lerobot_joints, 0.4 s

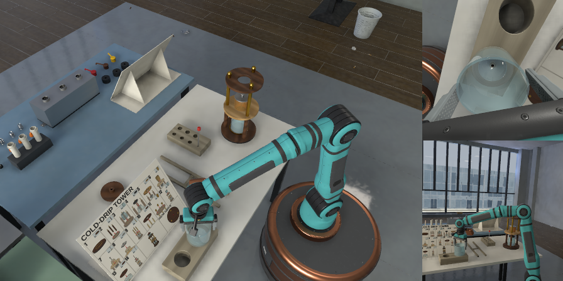R joints -58 8 102 0 69 110, 411 561 126, 0 0 -100, 78 63 0, 110. Base. Camera 39 1045 1340, 37 -55 -75, -82 -58 2
{"j1.pos": -58.1, "j2.pos": 8.1, "j3.pos": 102.5, "j4.pos": -0.4, "j5.pos": 69.3, "j6.pos": 109.5, "grip.pos": 100, "forward.pos": 0.0, "left.pos": 0.0, "turn_left.pos": 0.0}

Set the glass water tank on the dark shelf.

{"j1.pos": -58.2, "j2.pos": 8.2, "j3.pos": 102.6, "j4.pos": -0.3, "j5.pos": 69.1, "j6.pos": 109.6, "grip.pos": 79, "forward.pos": 0.0, "left.pos": 0.0, "turn_left.pos": 0.0}
